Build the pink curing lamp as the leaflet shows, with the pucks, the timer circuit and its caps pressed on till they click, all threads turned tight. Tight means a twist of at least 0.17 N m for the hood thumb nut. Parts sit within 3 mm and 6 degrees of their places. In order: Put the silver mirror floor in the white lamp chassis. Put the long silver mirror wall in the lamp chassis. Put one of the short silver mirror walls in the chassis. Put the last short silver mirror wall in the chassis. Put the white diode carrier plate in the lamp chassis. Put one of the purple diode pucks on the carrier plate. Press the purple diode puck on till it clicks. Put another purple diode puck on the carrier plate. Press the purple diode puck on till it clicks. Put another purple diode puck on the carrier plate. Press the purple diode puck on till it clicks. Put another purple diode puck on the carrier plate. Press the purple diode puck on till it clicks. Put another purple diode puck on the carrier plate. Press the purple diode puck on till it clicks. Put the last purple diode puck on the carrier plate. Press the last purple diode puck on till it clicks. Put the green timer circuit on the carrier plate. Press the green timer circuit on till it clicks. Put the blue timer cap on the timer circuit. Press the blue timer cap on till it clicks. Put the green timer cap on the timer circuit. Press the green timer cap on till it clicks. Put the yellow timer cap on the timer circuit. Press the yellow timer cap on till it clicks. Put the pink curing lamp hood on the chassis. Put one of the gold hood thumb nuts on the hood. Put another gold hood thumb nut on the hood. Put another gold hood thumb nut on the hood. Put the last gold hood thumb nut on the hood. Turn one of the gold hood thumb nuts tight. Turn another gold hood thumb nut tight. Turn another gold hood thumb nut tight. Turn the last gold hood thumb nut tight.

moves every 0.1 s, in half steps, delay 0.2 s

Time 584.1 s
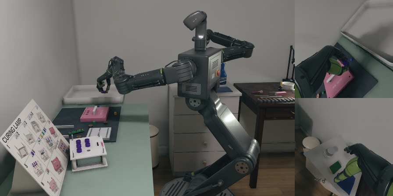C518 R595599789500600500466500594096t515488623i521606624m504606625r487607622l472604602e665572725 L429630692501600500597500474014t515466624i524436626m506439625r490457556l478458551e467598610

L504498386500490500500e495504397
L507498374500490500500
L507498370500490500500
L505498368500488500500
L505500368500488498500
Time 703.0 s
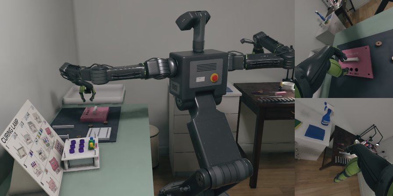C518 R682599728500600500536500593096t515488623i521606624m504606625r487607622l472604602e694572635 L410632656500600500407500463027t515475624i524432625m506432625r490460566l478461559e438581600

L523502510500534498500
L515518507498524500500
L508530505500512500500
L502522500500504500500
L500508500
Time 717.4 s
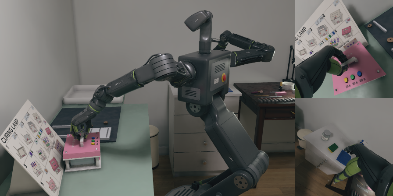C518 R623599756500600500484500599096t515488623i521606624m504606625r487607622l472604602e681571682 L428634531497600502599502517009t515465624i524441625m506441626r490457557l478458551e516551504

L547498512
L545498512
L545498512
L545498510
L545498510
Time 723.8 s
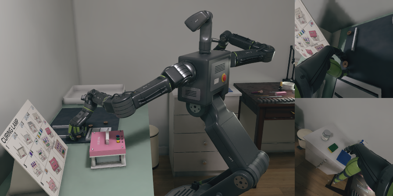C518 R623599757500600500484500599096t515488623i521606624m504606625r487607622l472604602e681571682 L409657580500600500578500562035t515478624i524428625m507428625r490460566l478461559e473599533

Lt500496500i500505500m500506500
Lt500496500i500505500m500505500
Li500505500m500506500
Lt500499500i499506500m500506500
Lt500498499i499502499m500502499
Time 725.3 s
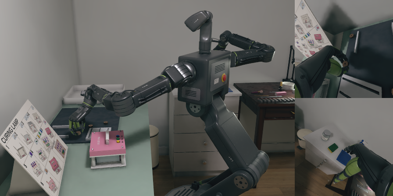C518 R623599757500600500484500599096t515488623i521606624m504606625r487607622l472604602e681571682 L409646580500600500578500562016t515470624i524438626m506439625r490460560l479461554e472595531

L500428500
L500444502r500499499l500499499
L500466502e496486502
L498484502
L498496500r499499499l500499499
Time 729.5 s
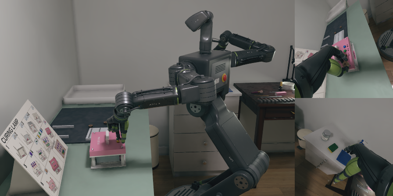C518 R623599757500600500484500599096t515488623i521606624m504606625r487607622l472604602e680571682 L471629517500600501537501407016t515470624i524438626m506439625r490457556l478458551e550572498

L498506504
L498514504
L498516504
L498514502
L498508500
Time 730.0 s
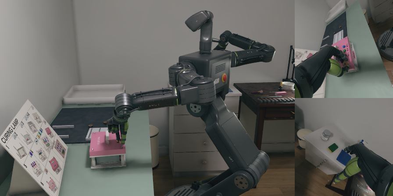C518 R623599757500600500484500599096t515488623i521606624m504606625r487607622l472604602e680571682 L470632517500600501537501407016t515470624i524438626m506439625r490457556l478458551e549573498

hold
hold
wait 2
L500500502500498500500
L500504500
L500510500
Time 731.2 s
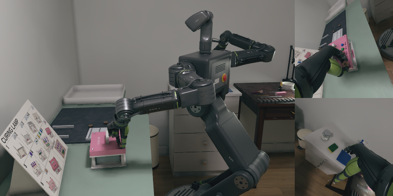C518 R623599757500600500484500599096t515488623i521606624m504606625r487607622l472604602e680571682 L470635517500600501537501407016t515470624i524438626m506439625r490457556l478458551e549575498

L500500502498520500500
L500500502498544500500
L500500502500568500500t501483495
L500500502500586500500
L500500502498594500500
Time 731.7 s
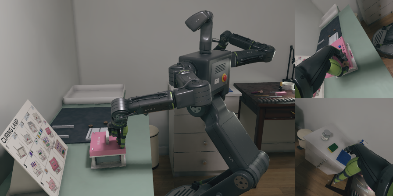C518 R623599757500600500484500599096t515488623i521606624m504606625r487607622l472604602e680571682 L470635517499600500508500400016t515470624i524439626m506439625r490457556l478458551e542576497

L500500502498596498500
L500500502498596498500e425482508
L500498500498596500500e431456512
L500498500498598500500e445458513
L500500500498594500500e455462514
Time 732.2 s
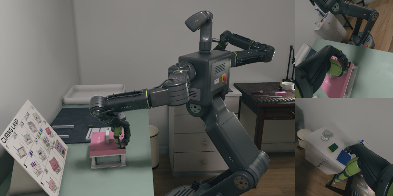C518 R623599757500600500484500599096t515488623i521606624m504606625r487607622l472604602e680571682 L471635517500600500426500433016t515470624i524439626m506439625r490457556l478458551e521572498

L500498502500576500500
L500498502500554500500t500487496i499507498m500505498
L500500502500528500500t500495499i500502499m500501499
Lt500501500i500499500m500499500
Lt500503500i500496500m500496500
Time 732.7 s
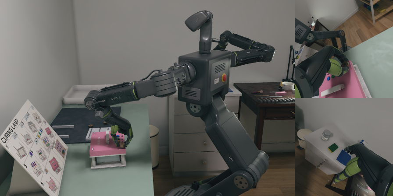C518 R623599757500600500484500599096t515488623i521606624m504606625r487607622l472604602e680571682 L471636517500600500401500487017t515471624i524439625m506439625r490457556l478458551e514567500

Lt500504500i500495500m500495500
Lt500507500i500491500m500490500r500501504l501502503
L498498502t500504500i500494500m500493500l501503505
Lt500501500m500496500r500502507l500501503
L498494502r500501503l500501505
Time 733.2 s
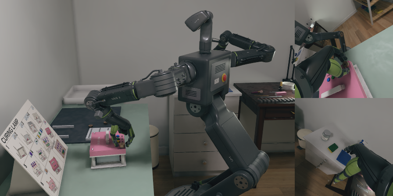C518 R623599757500600500484500599096t515488623i521606624m504606625r487607622l472604602e680571682 L471636517500600500401500488033t515478625i524430625m506430625r490458559l478460553e514567500

L500480500r500500502e502484502
L500462500r500500502l501501504e504470504
L500458502e506468505
L498462504r500500502e504472504
L498478502r500500502e499474506
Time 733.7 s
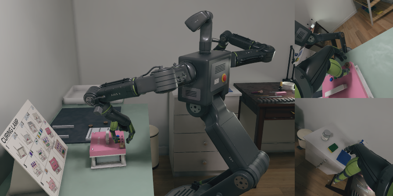C518 R623599757500600500484500599096t515488623i521606624m504606625r487607622l472604602e680571682 L471629516500600500401500487033t515477625i524429625m506429625r490459564l479461559e514562501

L498492502e502482504
Le500486504
Lr500500501
hold
hold
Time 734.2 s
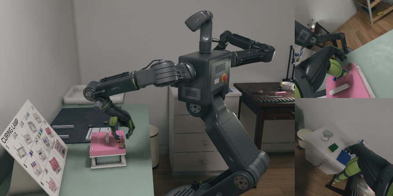C518 R623599757500600500484500599096t515488623i521606624m504606625r487607622l472604602e680571682 L471627517500600500401500487033t515477625i524429625m506429625r490460566l479461559e514557502

L493498511500490500500t500501500i500499500m500499500
L486498525500478500500
L479498536500470500500
L474500546500462500500t500501500
L469500554500452500500
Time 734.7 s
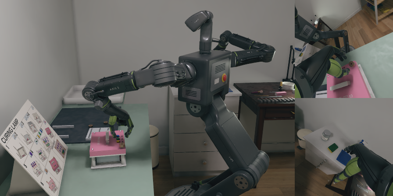C518 R623599757500600500484500599096t515488623i521606624m504606625r487607622l472604602e680571682 L468626521500600500404500473034t515478625i524429625m506428625r490460566l479461559e512558503

L467498561500444500500
L464498567500438500500
L460498571502436500500
L460498573502434500500
L459498575500434500500
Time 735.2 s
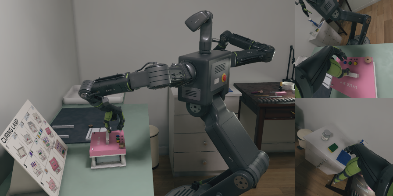C518 R623599757500600500484500599096t515488623i521606624m504606625r487607622l472604602e680571682 L459626538501600500431500428035t515478625i524428625m506428625r490460566l479461559e508561504

L459500575500434500500
L460500573502432502500
L460498573502432502500
L460498573500434502500
L460500573500434502500
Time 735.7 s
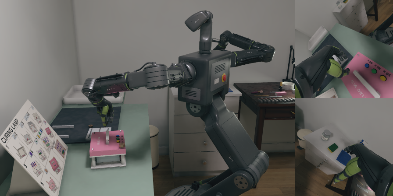C518 R623599757500600500484500599096t515488623i521606624m504606625r487607622l472604602e680571682 L449626558501600500487501401035t515478625i524428625m506428625r490460566l479461559e507560504

L460500573500434502500
L460500569500436502500e478470518
L462500565500440502500
L467500561500446502500
L471500558500452502500
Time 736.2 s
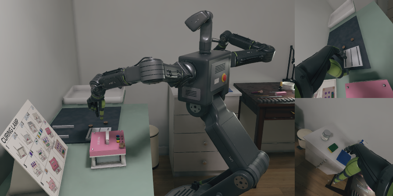C518 R623599757500600500484500599096t515488623i521606624m504606625r487607622l472604602e680571682 L438627577501600500547500412035t515478625i524428625m506428625r490460566l479461559e501554508

L473500554500454502500
L473500554502454500500e458512522
L471500556502452500500e451566510
L467500553500452502500e445612507
L470500542500458502500e451636514
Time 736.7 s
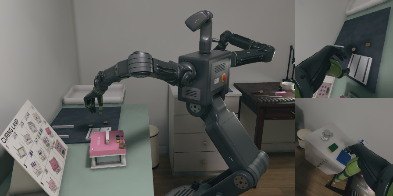C518 R623599757500600500484500599096t515488623i521606624m504606625r487607622l472604602e681571682 L431627592502600501580499441035t515478625i524428625m506428625r490460566l479461559e489557515

L475500528502464502500e462662525
L480500524500468500500e468660539
L481498531500470500500e465622561
L479500538498464500500e459590577
L472500548498456500500e452568596
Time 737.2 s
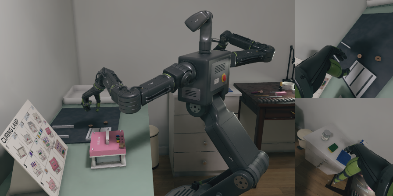C518 R623599757500600500484500599096t515488623i521606624m504606625r487607622l472604602e680571682 L425627600501600502596500472035t515478625i524428625m506428625r490460566l479461559e478595524

L471506554498452500500e455554599
L474520548498456502500
L479542534498468502500
L488566517500482500500
L495574506500492500500
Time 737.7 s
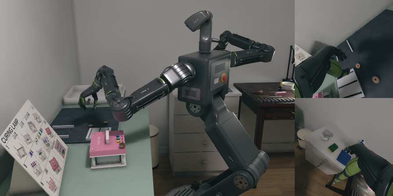C518 R623599757500600500484500599096t515488623i521606624m504606625r487607622l472604602e681571682 L418632613500600501599500511035t515478625i524428625m506428625r490460566l479461559e469609547

L498560500
L498538498
L500516498
L500504500
hold
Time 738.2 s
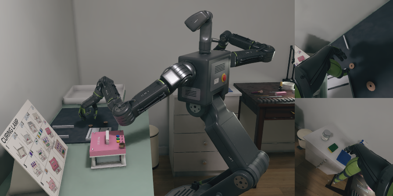C518 R623599757500600500484500599096t515488623i521606624m504606625r487607622l472604602e681571682 L417645614500600501599500514035t515478625i524428625m506428625r490460566l479461559e472615548

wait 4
L500500498
hold
hold
hold
L500520502
L499538506500498500500
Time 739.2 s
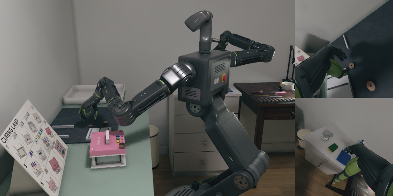C518 R623599757500600500484500599096t515488623i521606624m504606625r487607622l472604602e681571682 L418645613500600501599500514035t515478625i524428625m506428625r490460566l479461559e472615547

L499540506
L500532502
L500526500
L500522500
L500514500
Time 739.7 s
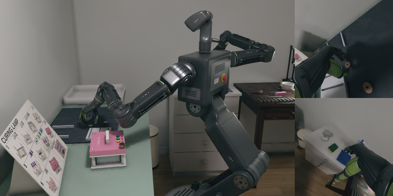C518 R623599757500600500484500599096t515488623i521606624m504606625r487607622l472604602e681571682 L418654614500600501599500515035t515478625i524428625m506428625r490460566l479461559e474618548

hold
hold
Lt500494500i500505500m500505500
hold
Lt500494500i500505500m500505500
Lt500495500i500506500m500505500
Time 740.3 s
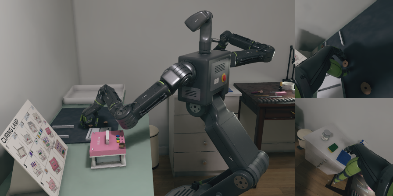C518 R623599757500600500484500599096t515488623i521606624m504606625r487607622l472604602e681571682 L418657615500600501599500515030t515476625i524431626m506431625r490460566l479461559e474619548

Lt500495500i500505500m500505500
Lt500495500i500506500m500505500
Lt500500499i499500500m500505500
Lt500494498i499503499m500502499
Lt501487496i499506498m500504498r500500497l500499498
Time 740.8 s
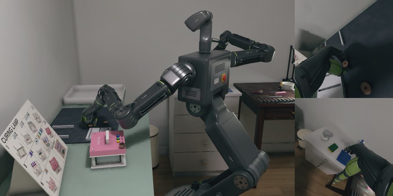C518 R623599757500600500484500599096t515488623i521606624m504606625r487607622l472604602e681571682 L418656615500600501599500515018t515471625i525437626m506437626r490460566l479461559e474619548

Lt501485496i499507498l501500497
L498498500m500505498r500500497l501500497
L498494500t502488497r500500497l501499497
L500486500i499507498r500500497l501500498
L500470500r500500497l500500498
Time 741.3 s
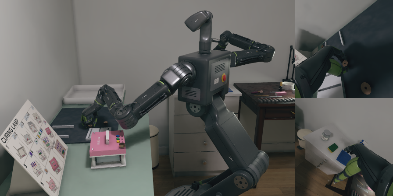C518 R623599757500600500484500599096t515488623i521606624m504606625r487607622l472604602e681571682 L418656614500600501599500515017t515469624i524437626m506438625r490460563l479461556e474619548

L500452500r500500497l500500498
L500432500e484474503
L500418500i498508497m500506497r500499497l500499498e480468504
L498414500
L500420500t502487496
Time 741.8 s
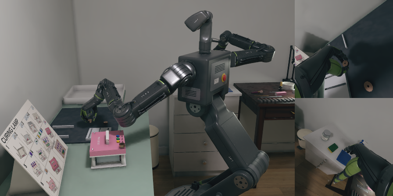C518 R623599757500600500484500599096t515488623i521606624m504606625r487607622l472604602e681571682 L418643615500600501599500515016t515469624i525437626m506438625r490460559l479460553e470613549

L500436500t502486496r500499499l500499499
L498454500
L498474500r499499499l500499499
hold
hold
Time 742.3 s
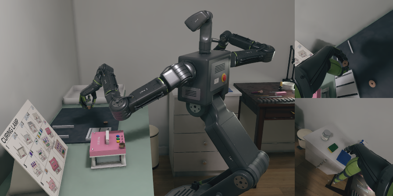C518 R623599757500600500484500599096t515488623i521606624m504606625r487607622l472604602e681571682 L418626615500600501599500515016t515469624i524438625m506438625r490458556l478459551e467609552

hold
hold
L506500474500508500500
L514500449500518500500
L520500425502528500500t501485496r500499500
L523498416502530500500
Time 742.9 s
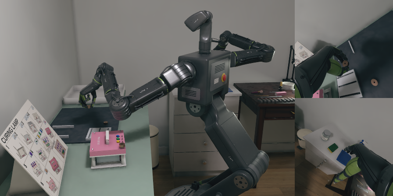C518 R623599757500600500484500599096t515488623i521606624m504606625r487607622l472604602e680571682 L419626609500600500600500509016t515469624i524438625m506438625r490458556l478458551e469607544

L520496433500524500500t502484495i498509498
L514498459500518500500t502484495m500506498
L509500469500514500500m500507497
L507498470500512500500
L506498472500512500500e528334474
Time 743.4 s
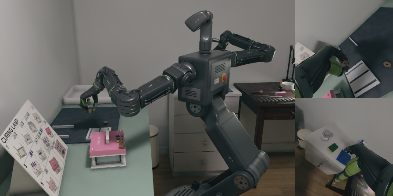C518 R623599757500600500484500599096t515488623i521606624m504606625r487607622l472604602e681571682 L424626593499600501599501488016t515469624i524437626m506438625r490457556l478458551e481588520

L508498473500512498500e531350491
L509498461500514498500
L517500437500524500500
L523500418500532500500
L523496416500530500500
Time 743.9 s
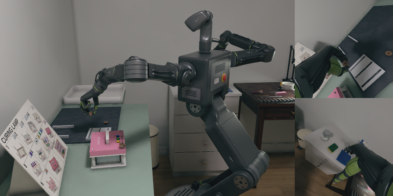C518 R623599757500600500484500599096t515488623i521606624m504606625r487607622l472604602e681571682 L427627582501600500596500472016t515469624i524437626m506438625r490457556l478458551e492551515

L520498425500528500500
L516498429500526500500e552484482
L514500429500526500500e556528459
L518502433500528498500
L516512451500522498500
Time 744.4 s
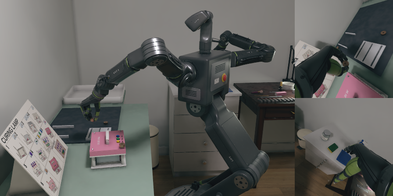C518 R623599757500600500484500599096t515488623i521606624m504606625r487607622l472604602e680571682 L433626560500600501586501448016t515469624i524437626m506438625r490457556l478458551e509542510

L508522475500514500500
L503520492
hold
L498500502
hold
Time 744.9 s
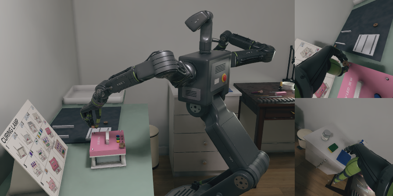C518 R623599757500600500484500599096t515488623i521606624m504606625r487607622l472604602e680571682 L435630553500600501579501439016t515469624i524437626m506438625r490457556l478458551e514549505

Lt502483495i499510497
hold
hold
hold
hold
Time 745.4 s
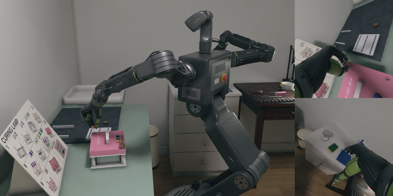C518 R623599757500600500484500599096t515488623i521606624m504606625r487607622l472604602e680571682 L435630553500600501579501439016t515468624i525438626m506438625r490457556l478458551e514549505

hold
L500500504
hold
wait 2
L498508502
L498516502
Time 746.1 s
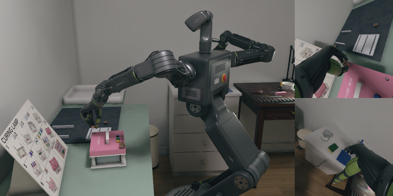C518 R623599757500600500484500599096t515488623i521606624m504606625r487607622l472604602e680571682 L435630553500600501579501439016t515468624i525438626m506438625r490457556l478458551e514549505

L500518502
L500514502
L498508502
Lt503484495
hold
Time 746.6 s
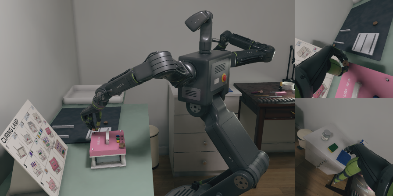C518 R623599757500600500484500599096t515488623i521606624m504606625r487607622l472604602e680571682 L435634554500600501579501439016t515468624i525438626m506438625r490457556l478458551e512550505

Li497510496
hold
hold
L500500500
L500502498
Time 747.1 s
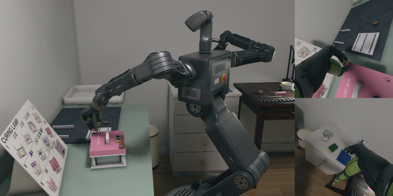C518 R623599757500600500484500599096t515488623i521606624m504606625r487607622l472604602e680571682 L435634554500600501579501439016t516469624i524437625m506438625r490457556l478458551e512550505

L500508500
L500514502m499506498
L500510502
hold
hold
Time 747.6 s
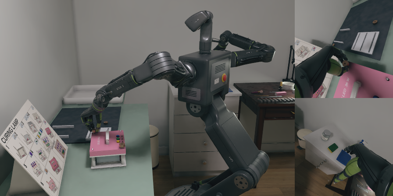C518 R623599757500600500484500599096t515488623i521606624m504606625r487607622l472604602e680571682 L436635553500600501579501439016t516469624i524438625m505439625r490457556l478458551e511551505

hold
L498504502500520498500
L496504502498538498500
L498504500500546500500
L500504500500546500500
